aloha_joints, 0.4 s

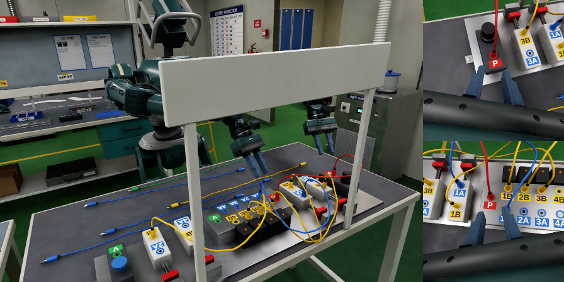R joints 91 1 -105 84 52 -67 78, 553 90 122, 63 11 -77, 27 -96 8, 30. L joints 89 77 -103 98 86 -38 -4, 541 397 118, 59 -21 -78, -42 -90 -8, 30. Torso joints 382. Base. Camera 1161 -384 530, -83 42 -36, 46 89 -4
[1.558, 1.344, -1.797, 1.708, 1.500, -0.658, -0.072, 0.27, 1.593, 0.023, -1.836, 1.459, 0.906, -1.169, 1.369, 0.27, 0.382, 0.000, 0.000, 0.000]

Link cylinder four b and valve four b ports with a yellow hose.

[1.632, 1.296, -1.798, 1.776, 1.401, -1.045, -0.219, 0.28, 1.663, 0.111, -1.827, 1.542, 1.245, -1.305, 0.891, 0.27, 0.382, 0.000, 0.000, 0.000]
